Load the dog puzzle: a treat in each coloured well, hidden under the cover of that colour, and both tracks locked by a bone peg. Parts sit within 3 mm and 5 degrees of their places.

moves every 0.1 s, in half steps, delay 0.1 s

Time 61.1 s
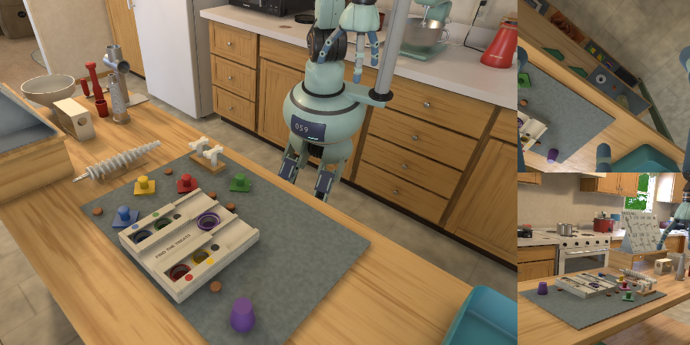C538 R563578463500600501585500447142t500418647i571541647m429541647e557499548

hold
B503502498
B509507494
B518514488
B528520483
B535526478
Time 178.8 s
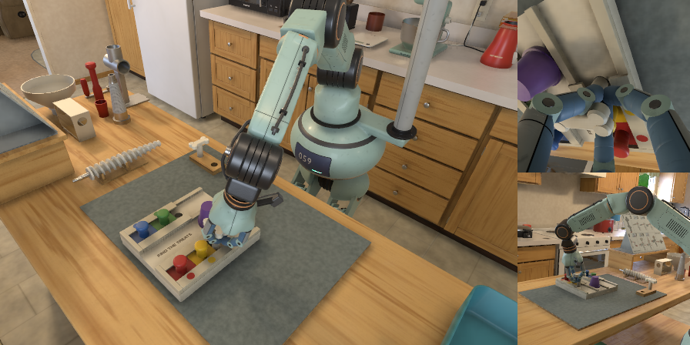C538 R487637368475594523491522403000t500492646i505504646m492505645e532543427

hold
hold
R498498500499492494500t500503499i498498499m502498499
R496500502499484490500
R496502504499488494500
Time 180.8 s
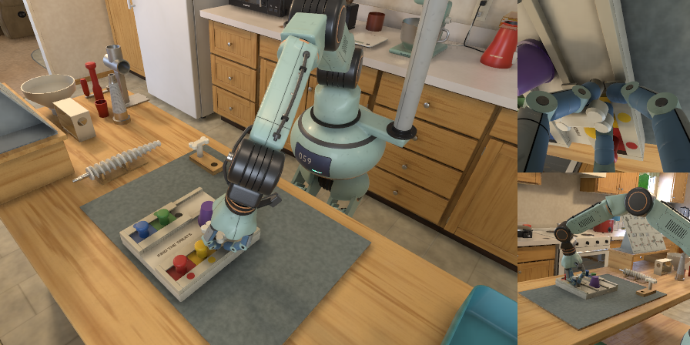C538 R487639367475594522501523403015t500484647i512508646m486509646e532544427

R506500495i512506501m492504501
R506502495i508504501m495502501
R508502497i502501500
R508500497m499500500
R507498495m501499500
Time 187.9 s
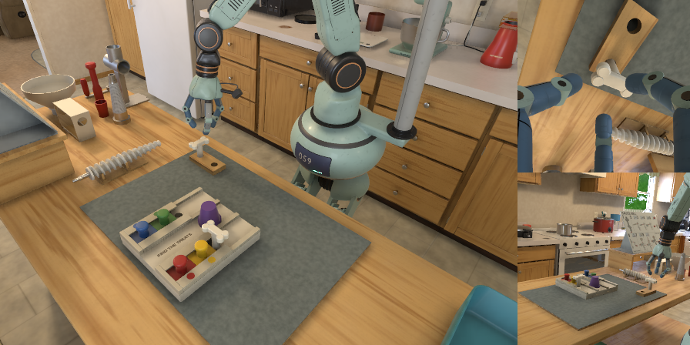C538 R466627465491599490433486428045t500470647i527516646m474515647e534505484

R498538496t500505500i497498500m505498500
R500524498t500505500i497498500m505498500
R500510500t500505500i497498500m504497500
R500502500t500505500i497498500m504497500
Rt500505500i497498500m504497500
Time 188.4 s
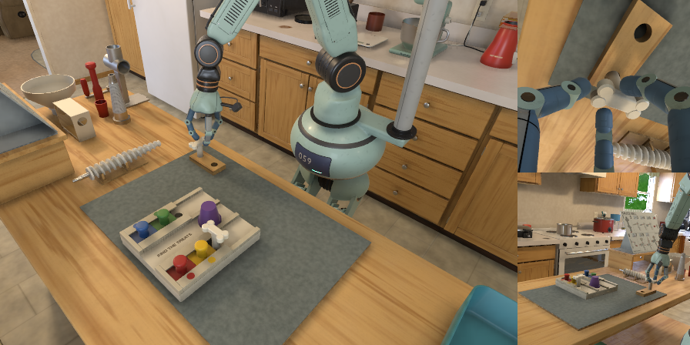C538 R466636464490599490433486427030t500478647i522513646m481511647e528508482

Rt500505500i496498500m505497500
Rt500505500m505497500
Rt500501500i496498501m501500500
Rt500502499i498498499m504498498
R500498500t500505497i495497497m507496496
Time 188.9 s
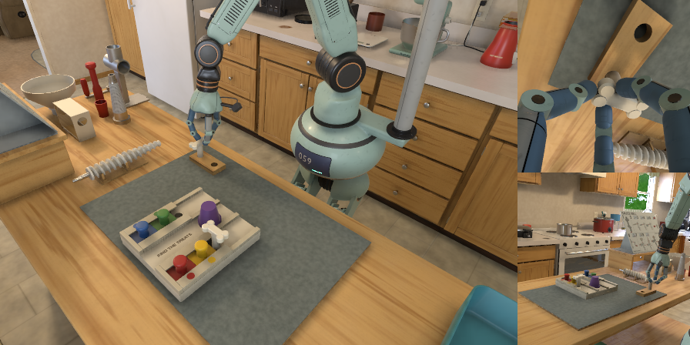C538 R466636464490599490433486427021t500483647i519511647m485509648e528508482

R500480498t500504498i496498498m506496497
R499460494500502500500i497499498m504497497
R499460476500516498500m504497498
R499470456500534496500
R497474434502546496500
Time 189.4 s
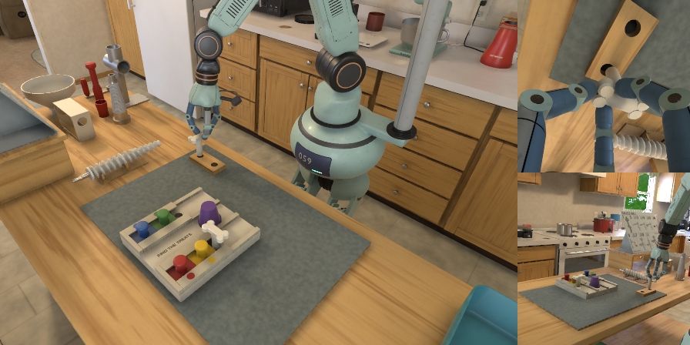C538 R466630462490599490429486431020t500484646i518510646m485509647e532506482

R497476420502550496500
R498480410500554496500i496498498m505496497
R497482406500554498500t500504498i495497498m506495497
R497484404500554498500
R497484402498554498500
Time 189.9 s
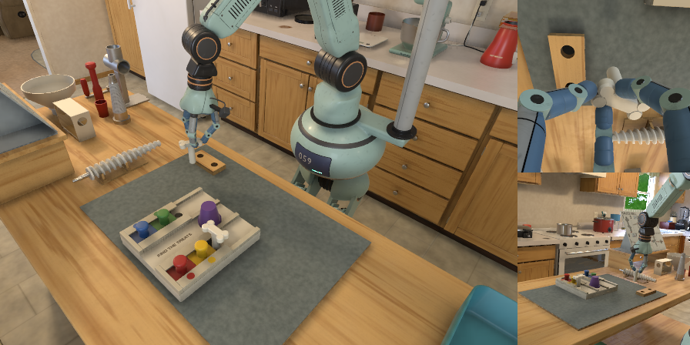C538 R464623438490600498404490475020t500484646i518510646m485508646e530509473

R497486400498554500500i496498499
R496488398500554500500
R497492402500554500500
R497494404498554502500
R498498408498554502500
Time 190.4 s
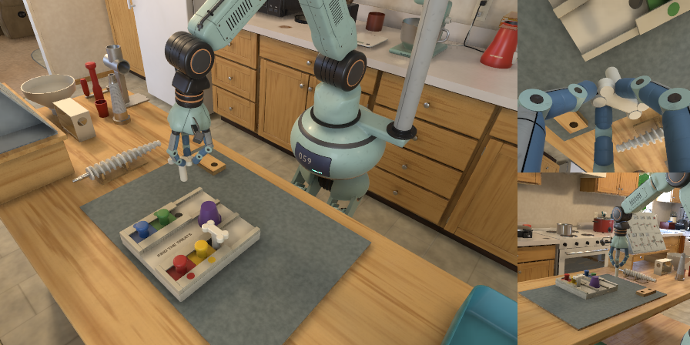C538 R463620413491600503403490521020t500484646i518510646m486508646e526516462

R498500414500554502500
R498506432500546502500
R498510448498538504500
R498518466498526502500
R500524482500514500500
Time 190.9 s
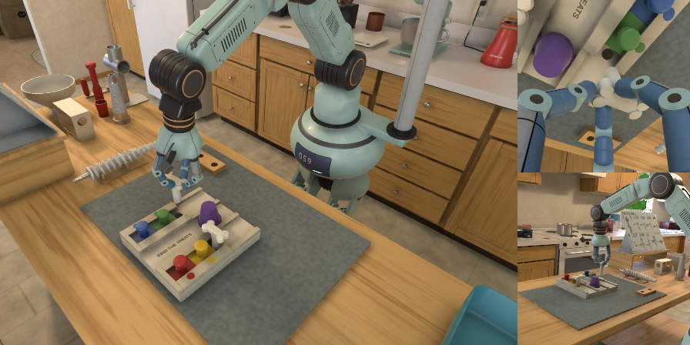C538 R462621391490599508423487563020t500484646i518510646m486508646e521528447

R499518494
R500506498498500502500
hold
hold
R498508504500502500500
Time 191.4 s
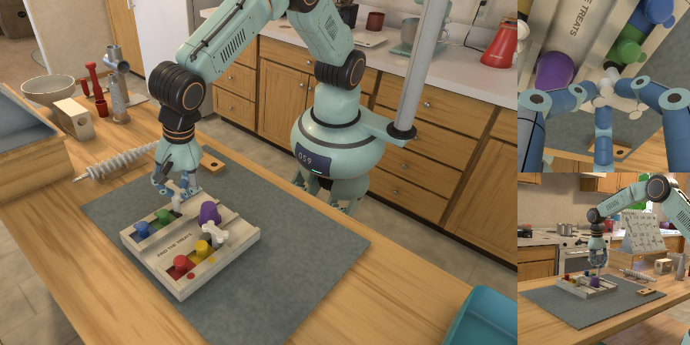C538 R462624390490599508426487566020t500484646i518510646m486508646e520529446

R499516506
R500520504
R500518502
R500510500
hold
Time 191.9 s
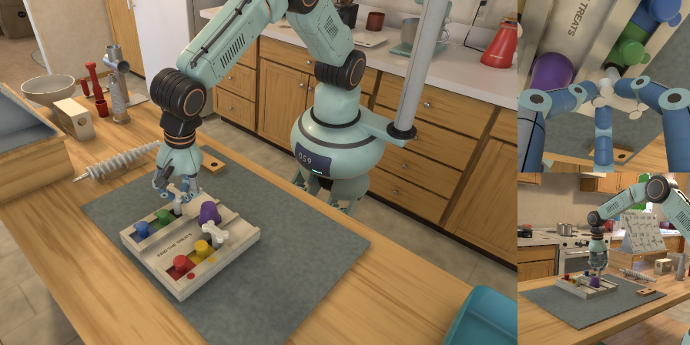C538 R462628391490599509426487566020t500484646i518510646m486508646e520530446

R500500500
Ri495498498m505496498
hold
R500504500498502500500
R502508498
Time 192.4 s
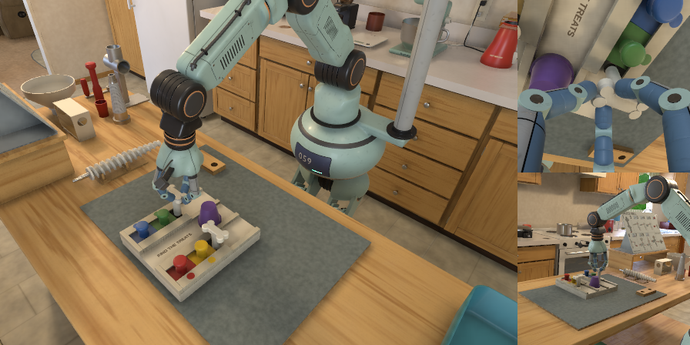C538 R462628391490599508427487567020t500484646i518510646m485508647e520530446

R502510500
R500512500
R500512500
R500514500
R500514500
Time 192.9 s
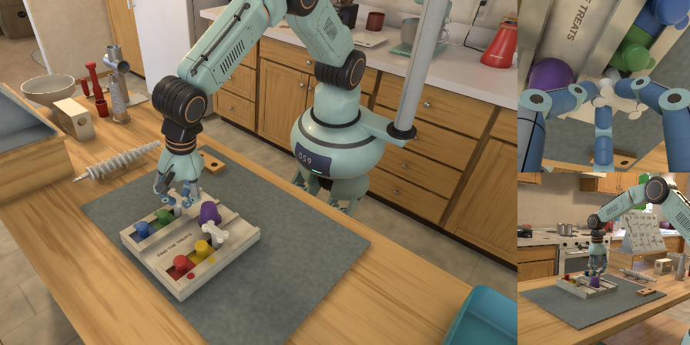C538 R463632391490599508427488567020t500484646i518510646m485508647e519531445

R500512500
hold
R500502500
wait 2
Rt500502499i498499499m503498499
Rt500501500i500500501m501500500
Rt500498500i502501500m498501500
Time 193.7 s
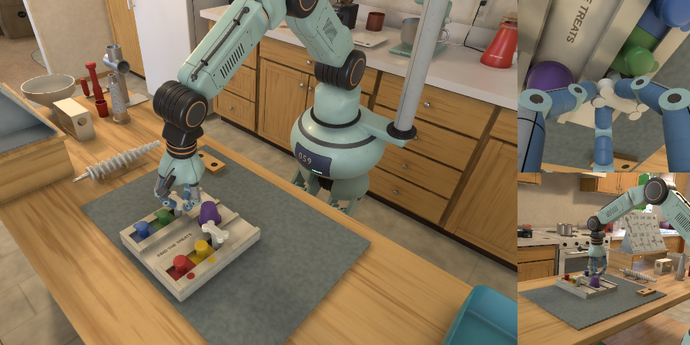C538 R463633390490599508427488567020t500484646i518510646m485508647e519532445

Rt500496500i504502500m496502500
Rt500488500i510506500m489506500
Rt500477500i519511500m480512499
Rt500477500i518510500m480512499
Ri511506500m486508500
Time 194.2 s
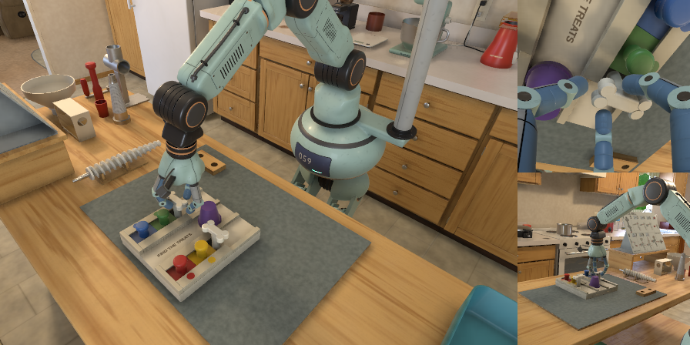C538 R462634391490599508427488567045t500470647i528516646m475514647e519532445

hold
hold
hold
hold
R500486500
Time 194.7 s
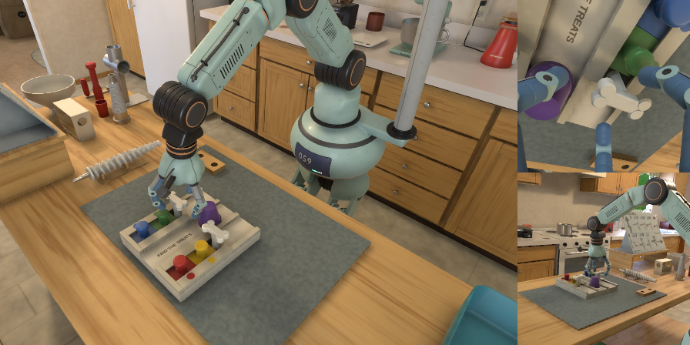C538 R463633391490599508427488567073t500455647i538522646m461522647e519532445

R498464500
R507442509500500498500
R521428524498500496500
R535416538498500496500
R542402548498500496500
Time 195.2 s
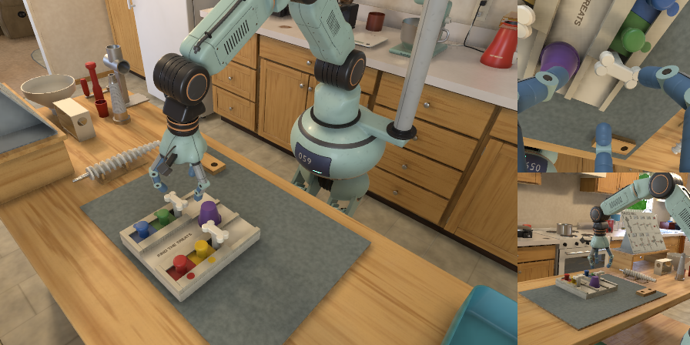C538 R466617395492599506427490567073t500455647i538522646m461522647e524522452

R544404549497500494500
R539414546
R532436537500500496500
R527458529
R518478518500500496500
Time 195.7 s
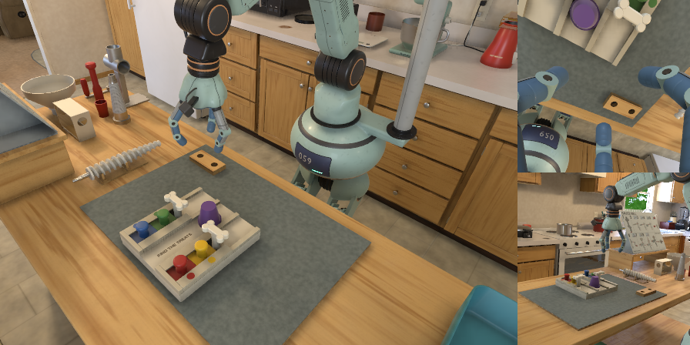C538 R476598405494600504426493567073t500455647i538522646m461522647e534511464

R507492507
R500498502
hold
hold
hold
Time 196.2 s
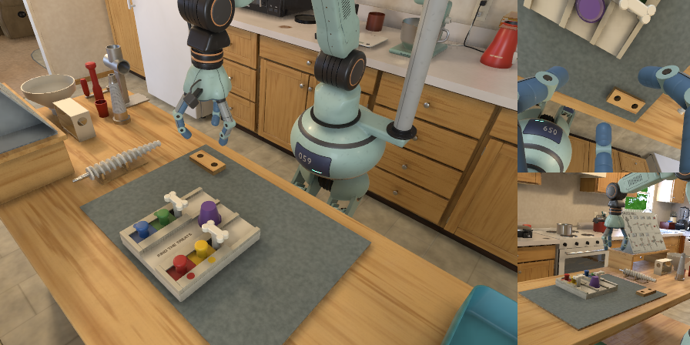C538 R478596407496600503426495567073t500455647i538522646m461522647e536509467

hold
hold
hold
hold
hold
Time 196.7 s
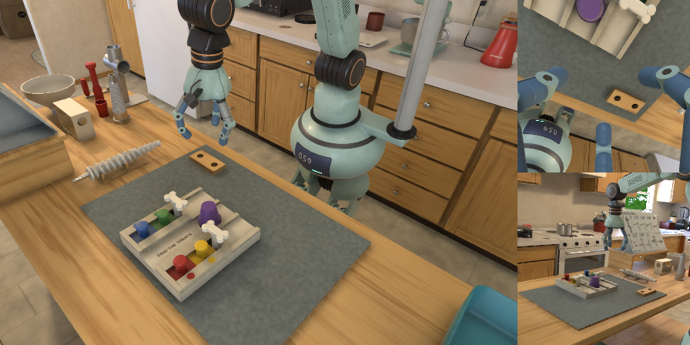C538 R478596407496600504426495567073t500455647i538522646m461522647e536509467

done
